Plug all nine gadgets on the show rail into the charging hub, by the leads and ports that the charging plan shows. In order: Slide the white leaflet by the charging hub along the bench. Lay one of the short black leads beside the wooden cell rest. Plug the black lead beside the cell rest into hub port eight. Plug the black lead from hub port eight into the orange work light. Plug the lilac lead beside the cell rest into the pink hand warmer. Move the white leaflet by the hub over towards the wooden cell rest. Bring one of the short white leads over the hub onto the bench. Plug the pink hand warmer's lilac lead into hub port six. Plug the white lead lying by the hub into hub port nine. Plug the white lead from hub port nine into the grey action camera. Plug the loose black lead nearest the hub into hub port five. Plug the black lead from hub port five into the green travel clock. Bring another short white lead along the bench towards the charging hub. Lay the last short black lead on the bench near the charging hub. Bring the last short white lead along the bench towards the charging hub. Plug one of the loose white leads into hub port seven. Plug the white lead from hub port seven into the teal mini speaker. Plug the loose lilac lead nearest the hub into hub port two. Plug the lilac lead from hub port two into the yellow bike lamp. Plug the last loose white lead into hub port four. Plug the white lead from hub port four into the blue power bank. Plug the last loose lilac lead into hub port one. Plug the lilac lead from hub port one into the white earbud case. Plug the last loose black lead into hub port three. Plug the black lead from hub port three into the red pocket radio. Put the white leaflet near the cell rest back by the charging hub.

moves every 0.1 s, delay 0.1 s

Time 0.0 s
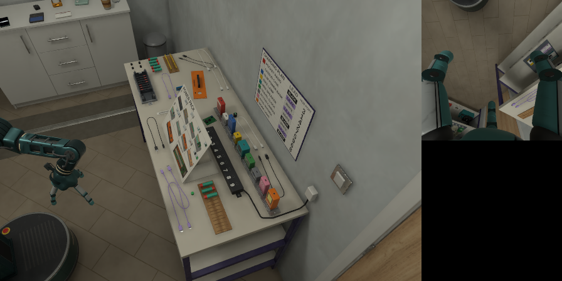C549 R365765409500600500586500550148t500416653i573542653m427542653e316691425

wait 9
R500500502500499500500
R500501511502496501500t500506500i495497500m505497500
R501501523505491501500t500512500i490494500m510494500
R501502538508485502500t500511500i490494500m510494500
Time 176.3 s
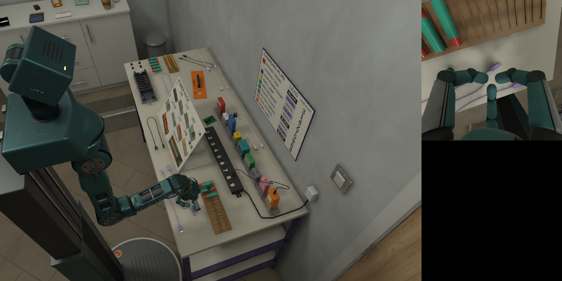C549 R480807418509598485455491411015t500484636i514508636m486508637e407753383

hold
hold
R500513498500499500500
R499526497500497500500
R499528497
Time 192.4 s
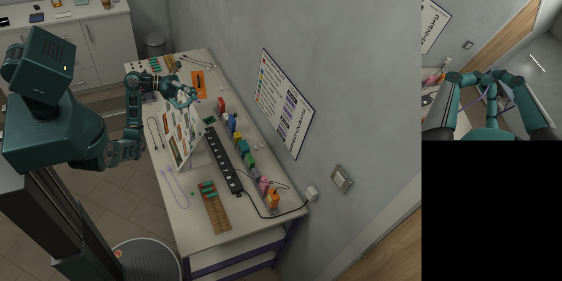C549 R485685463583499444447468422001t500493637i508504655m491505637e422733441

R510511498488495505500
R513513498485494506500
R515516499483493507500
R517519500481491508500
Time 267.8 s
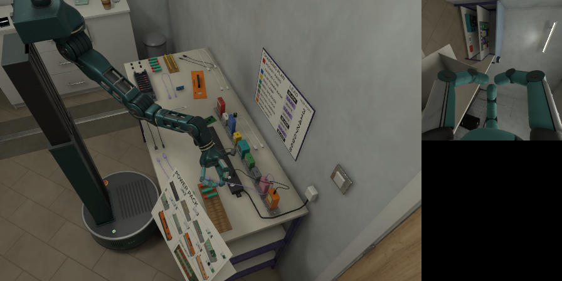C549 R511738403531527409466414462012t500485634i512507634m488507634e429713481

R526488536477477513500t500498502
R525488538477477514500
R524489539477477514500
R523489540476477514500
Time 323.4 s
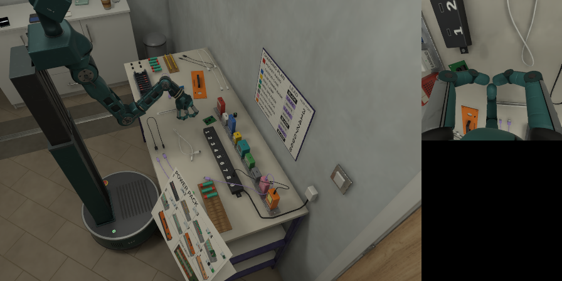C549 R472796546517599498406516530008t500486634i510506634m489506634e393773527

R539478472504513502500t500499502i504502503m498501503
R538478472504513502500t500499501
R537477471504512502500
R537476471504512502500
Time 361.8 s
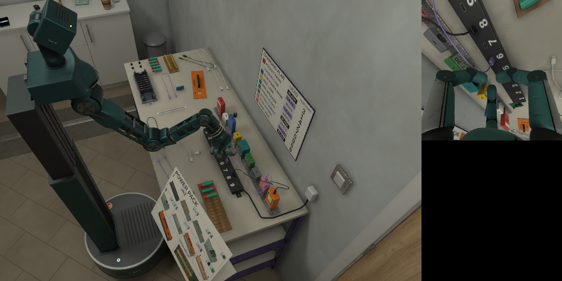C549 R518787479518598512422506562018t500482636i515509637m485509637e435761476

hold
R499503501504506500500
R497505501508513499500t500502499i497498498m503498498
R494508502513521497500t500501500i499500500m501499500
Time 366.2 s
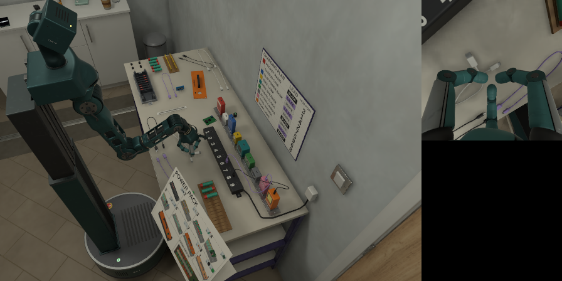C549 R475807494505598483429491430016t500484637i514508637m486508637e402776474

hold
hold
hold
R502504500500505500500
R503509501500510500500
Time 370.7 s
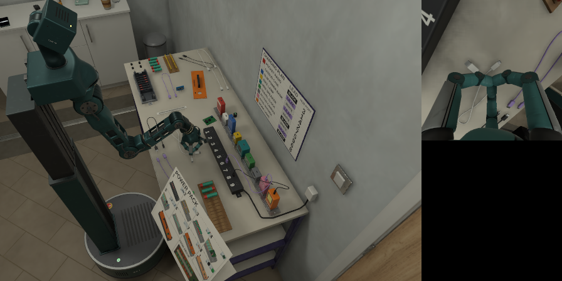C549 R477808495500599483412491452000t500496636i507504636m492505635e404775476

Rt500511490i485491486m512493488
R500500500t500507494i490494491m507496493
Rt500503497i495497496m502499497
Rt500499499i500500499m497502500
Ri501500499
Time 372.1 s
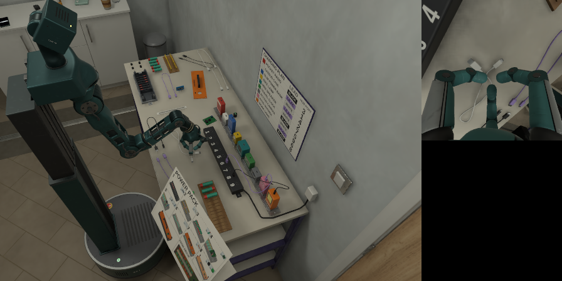C549 R477807496499599483412491453018t500483636i516509636m486508636e405775477

hold
R500507497500495500500
R500513495500491500500t500501500i499499500
R499517493500489500500
R499517494500489499500
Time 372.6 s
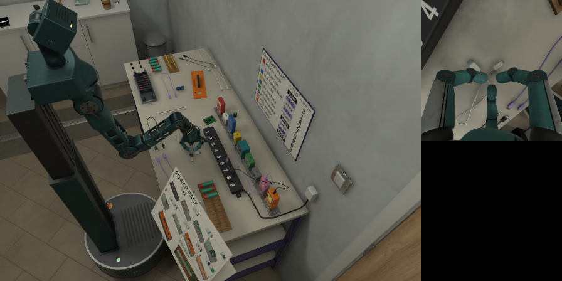C549 R477810495500599483416491447017t500483636i515509636m486508636e403775476

R499517496500493500500
R500517498500497500500
R501513500
R500510501
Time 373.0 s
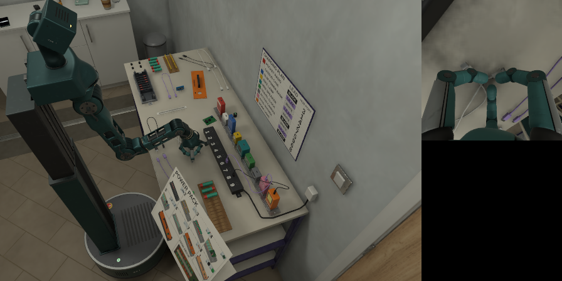C549 R476817494502598483422491438016t500484636i514508636m486508636e400776474

R499510500
R498514500
R498514499
R497514499t500497503
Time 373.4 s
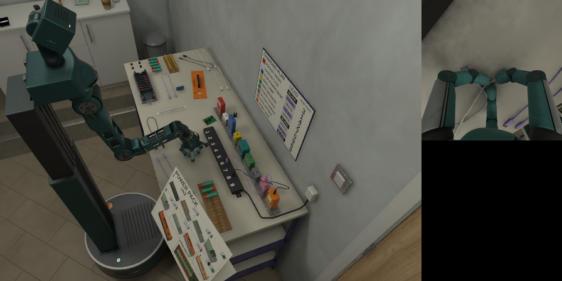C549 R477819494505599484422494438014t500486634i514508635m486508636e399776474

Rt500496504
R497513499t500495505i501501502
Rt500494506i501501503
Rt500498504i500500502m502499500
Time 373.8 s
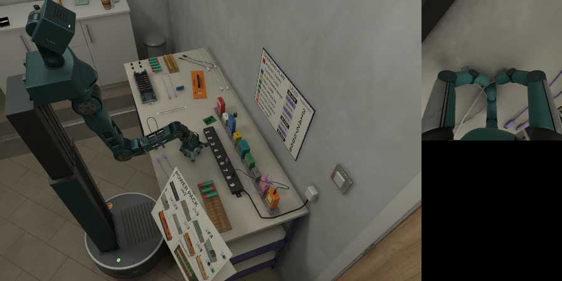C549 R477819494506599485422495438014t500487634i513508635m486508636e399776474

Rt500502503i498499502m504498500
Ri497499502
Rt500502503m504498500
R496514498t500502502i498499502m505497500
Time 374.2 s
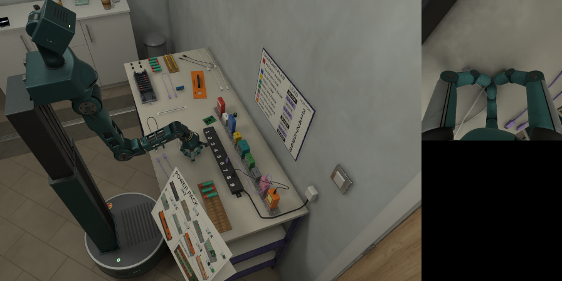C549 R478819494506599485422495438008t500489634i511506634m488507637e399776474

Rt500503502i498499502m501500499
Rt500503502i498499502
Rt500503502i498499502m500500499
Rt500503501i498499502
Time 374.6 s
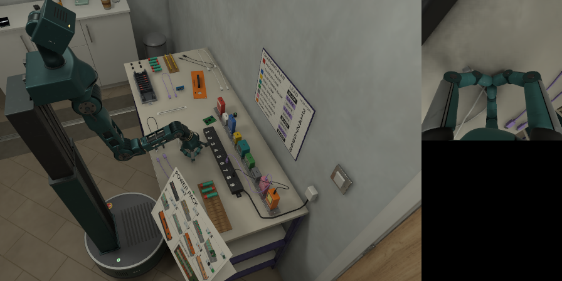C549 R478819494506599485422495438004t500493635i508505634m488507637e399776474

Rt500503502
Rt500503501i498499502
Rt500504501
Rt500504501
Rt500504501
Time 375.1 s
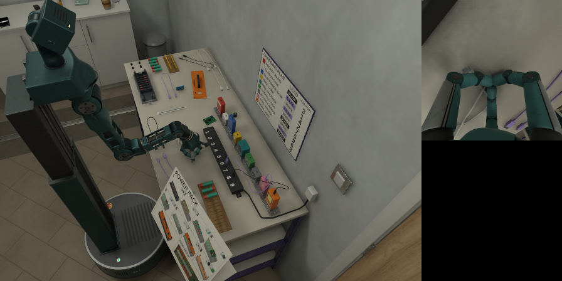C549 R478819494506599484422495438002t500495636i508505635m488507637e399776474

R496513498i497498502
R496506498t500503498i497498499m505497497
R496499498t500509492i489493491m514492489
R497492498t500515486i481489483m521488481
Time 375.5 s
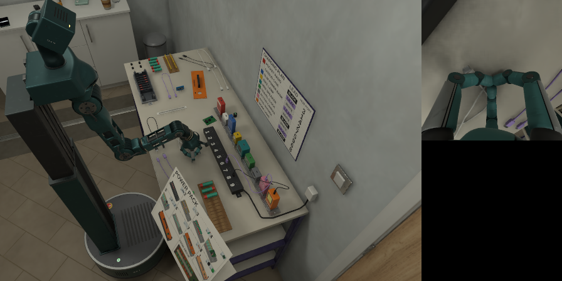C549 R477819494505599484422493438002t500496637i508505636m488507637e400776474

R498484499t500517485i480488480m521488479
R499477500t500514489i484491486m516491486
R499476500t500510493i488493490m510494492
R500480500t500508494i491495492m508496494
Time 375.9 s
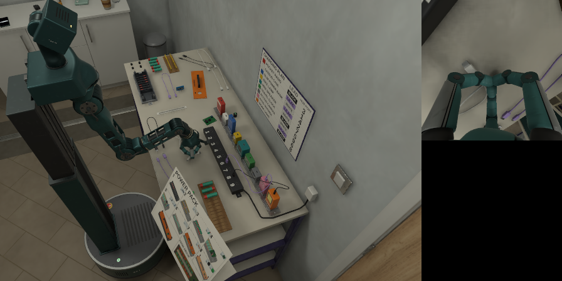C549 R476813494503599483422492438000t500496636i507504636m492505635e401776474

R501488500t500509494
R501494500
R500497500
hold
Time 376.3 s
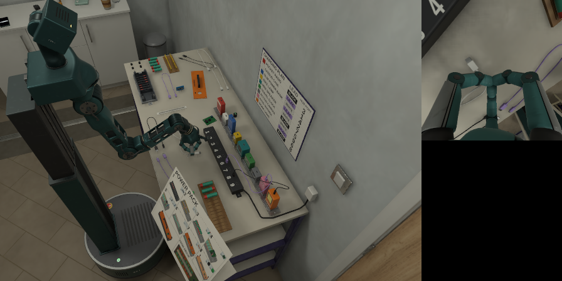C549 R477807494503599483422492438000t500496637i507504636m492505635e403776475

Ri490494492
hold
hold
hold
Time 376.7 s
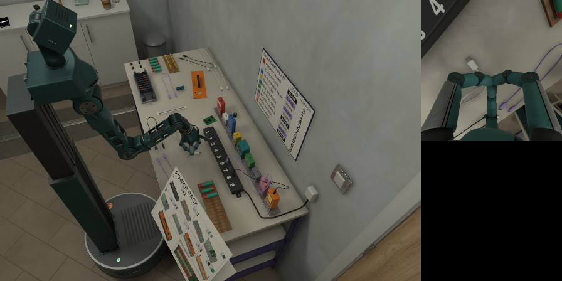C549 R476807494503599483422491438000t500496637i507504636m492505635e403775475

Rt500510492i488493490m510494492
Rt500511492i492496501m511494491
Ri505503506
Rt500511491i506503506
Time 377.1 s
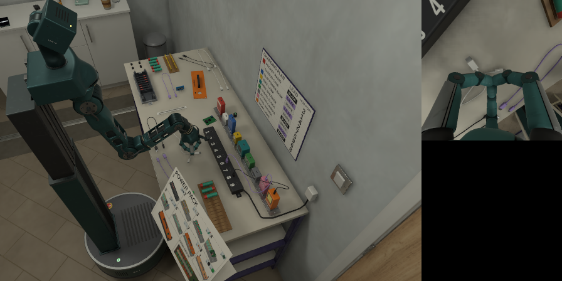C549 R476807494503599483422491438000t500496637i507504637m492505635e403775475

Ri507504506
Ri505503506
Ri504502505
Ri504502504
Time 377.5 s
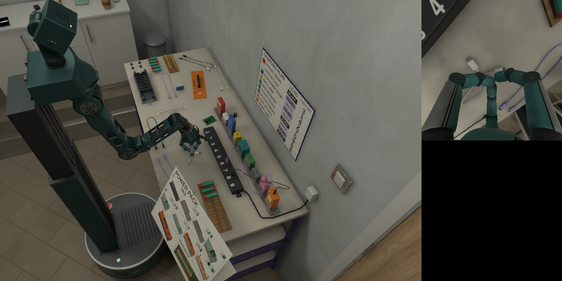C549 R476807494503599483422491438001t500498636i513508643m492505635e403775475

Ri504502504
Ri504502504
Ri504502504
Ri504502504
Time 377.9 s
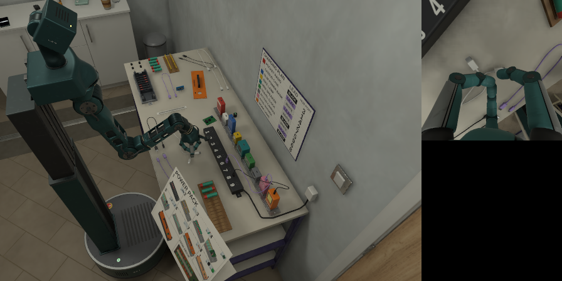C549 R476807494503599483422491438005t500498636i517510648m492505635e403775475

Ri503502504
Ri502501502
hold
Ri499499500
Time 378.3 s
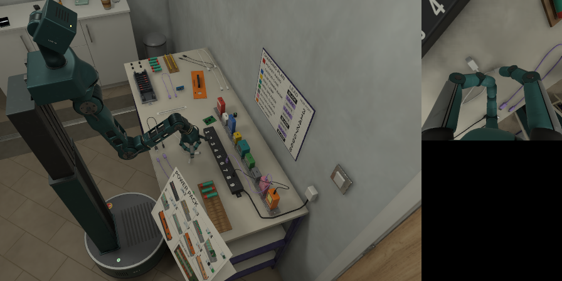C549 R476807494503599483422491438008t500498635i522513652m492505635e403775475

Ri492496501
hold
Ri492495500
Ri493496499
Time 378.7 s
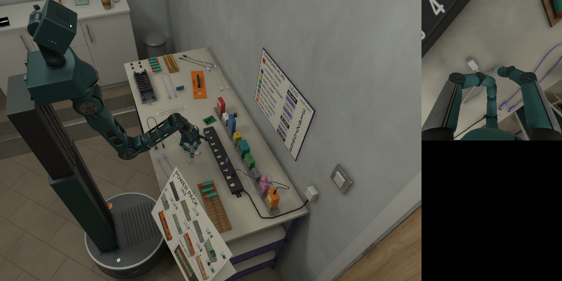C549 R476807494503599483422491438004t500498635i517510653m492505635e403775475

hold
hold
hold
hold
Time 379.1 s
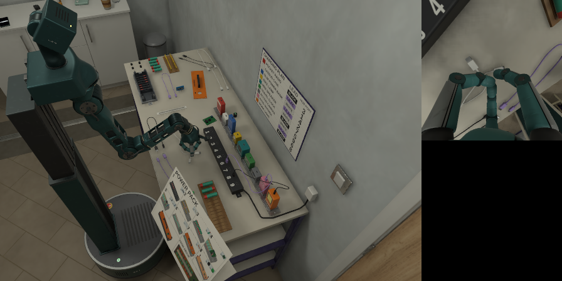C549 R476807494503599483422491438000t500498635i510506652m492505635e403775475

hold
Rt500494501i497498488m501499501
Rt500488501i503502487m496503501
Rt500485501i505503486m493504501
Rt500490500
Rt500496500
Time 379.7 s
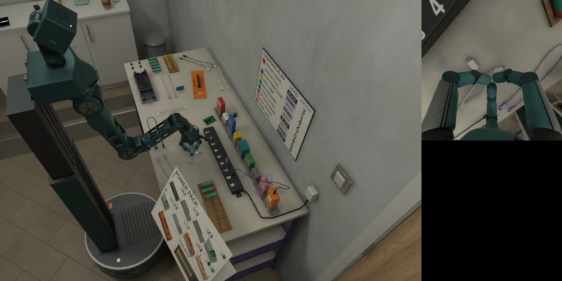C549 R476807494503599483422491438008t500487636i511506640m489506636e403775475

hold
hold
Rt500501500m501500500
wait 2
R499501501497503500500
R498501503493507500500
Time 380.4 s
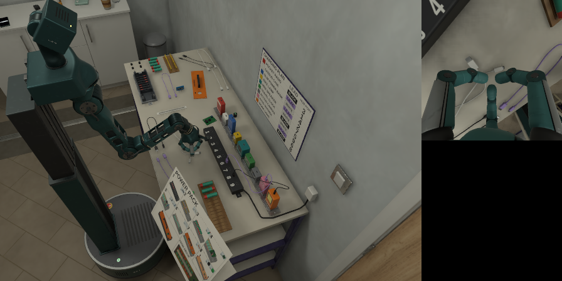C549 R476807494503599483422491438016t500484636i514508636m486508636e403775475

R497501505490510500500
R497501505490510499500
R497501504492509499500
R497501503494507499500
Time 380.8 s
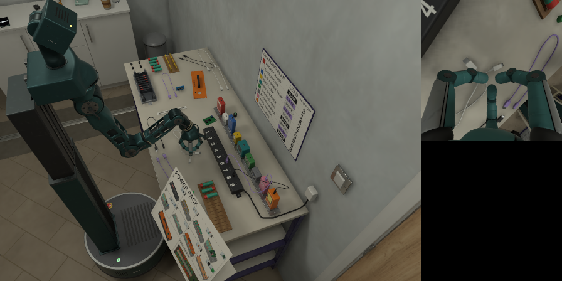C549 R475807495500596471415485450016t500484636i514508636m486508636e404775478

R498501501496504500500
hold
R500500500499500500500
hold
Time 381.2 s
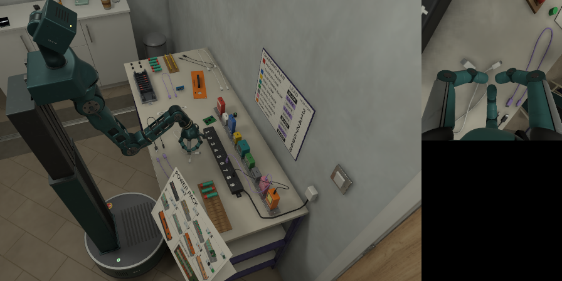C549 R474808496498594465412482456016t500484636i514508636m486508636e405775480

hold
hold
R500512492
R500523486500501500500
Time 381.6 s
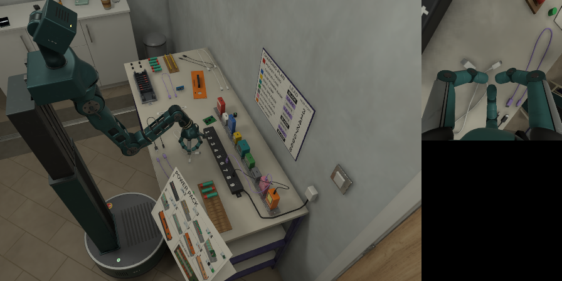C549 R474808496499594465412483456016t500484636i514508636m486508636e405775480

R500526488
R500520496
R500514499
R500510500
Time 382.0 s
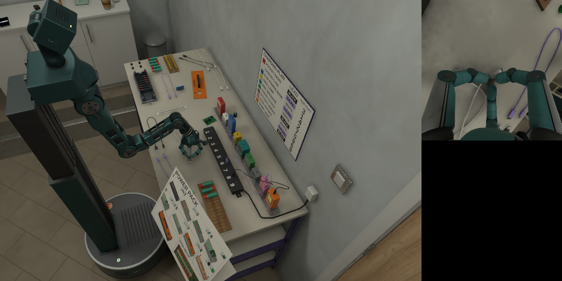C549 R474817492498594465411482457016t500484636i514508636m486508636e402776477

R500509500
R500509500
R499509500
Rt500498502m499501503
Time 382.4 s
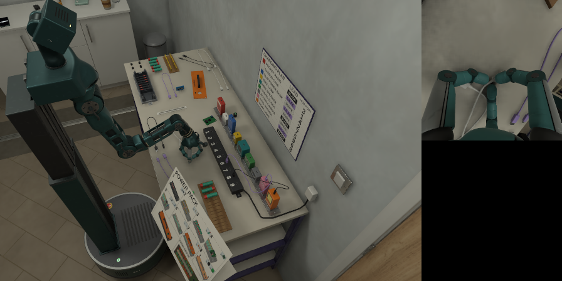C549 R475819492499594465411483457014t500485635i514508636m487508635e401776477

Ri500500501
hold
Rt500500502i498499501m500500503
Rt500503502i496498501m502499502
Rm502499502
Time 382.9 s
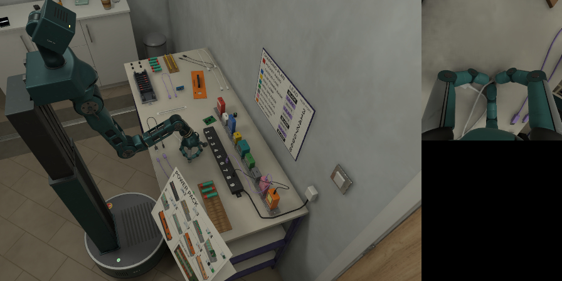C549 R475819492499594466411484457014t500485635i514508636m488507635e401776477

R499509499t500503501m503498501
Rt500503501i496498501
Rt500503501m499501501
Rt500504501
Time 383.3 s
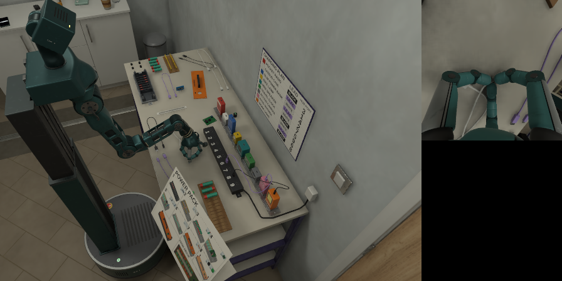C549 R475819492499594465411483457007t500490636i512507635m490506635e401776477

Rt500504500i497498501
Rt500499500
Ri497498501
Rt500503498i498499499m502499499
Rt500510494i490494493m510494493
Rt500515489i484490487m517490486
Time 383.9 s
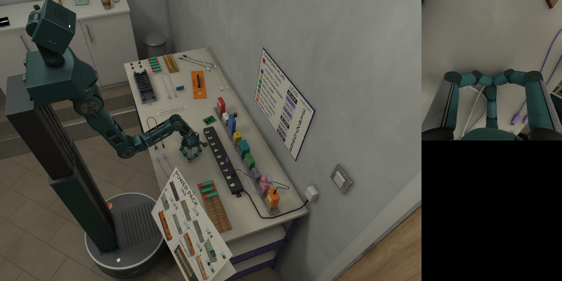C549 R475820492499594465411483457004t500492636i510506634m489506635e401776477

Rt500516487i483490485m519489483
hold
hold
R499507499
R499501499
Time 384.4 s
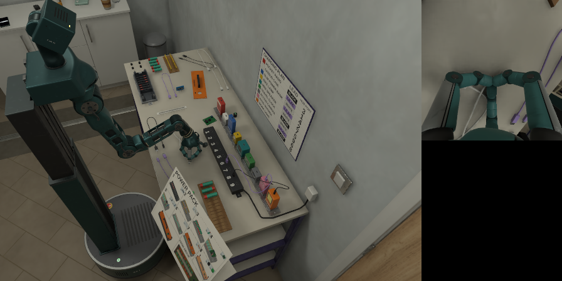C549 R475820492499594466411483457001t500494635i508505633m490506634e401776477

R499494499
R500488499m519489483
R500482500t500513490i487492489m516491488
R499477500t500512491i488493490m514492489
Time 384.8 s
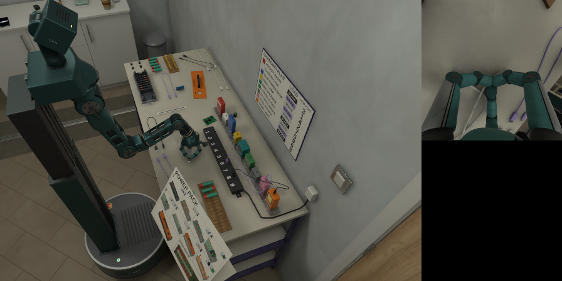C549 R475818492498594465411482457001t500494636i508504634m490506634e402776477

R500476500
R501481500
R501488500
R500493500
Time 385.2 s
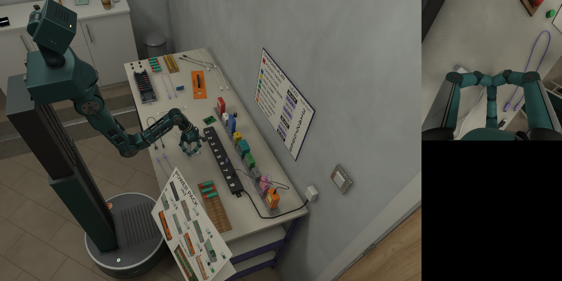C549 R474809492499594465411483457001t500494636i508504634m491505635e404775478

hold
hold
hold
hold
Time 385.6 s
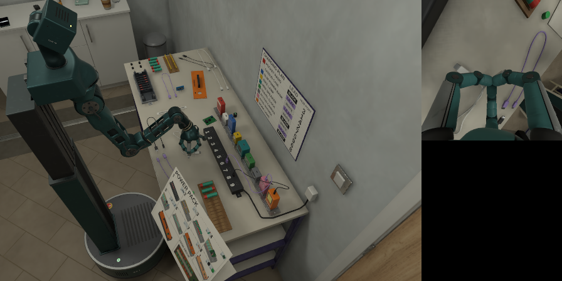C549 R474807492499594465411483457001t500494636i508504634m490505635e404775479

Ri500500504
Ri503502506
hold
Rt500512490i505503506m514492488
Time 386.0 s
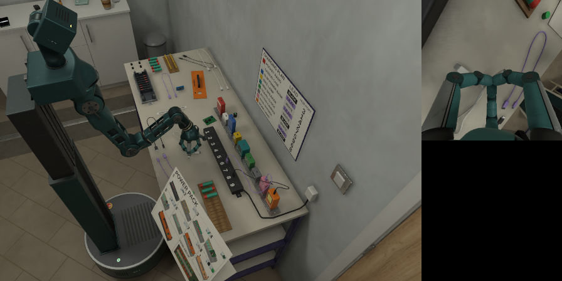C549 R474807492498594465411482457001t500494637i508505636m491505636e404775479

Ri506503506
Ri506504506
Ri506503506
hold
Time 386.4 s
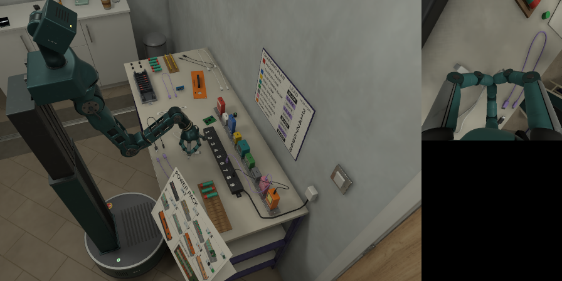C549 R474807492498594465411483457002t500495637i510506638m491505636e404775479

hold
Ri502501504
Ri507504498
Ri511506502
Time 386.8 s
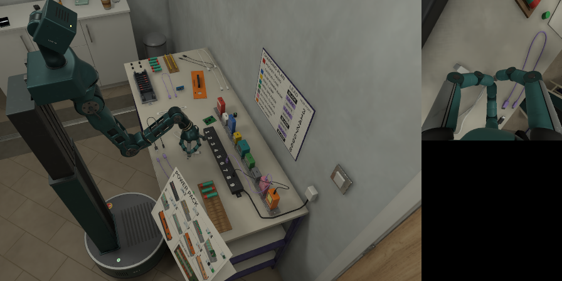C549 R474807492498594465411483457006t500495637i516509645m491505636e404775479

Ri511506502
Ri508505503
Ri502501501
hold
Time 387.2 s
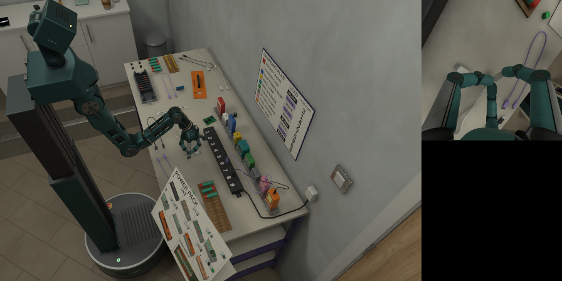C549 R474807492498594465411483457014t500495637i526515646m491505636e404775479

Ri498499500
hold
hold
hold
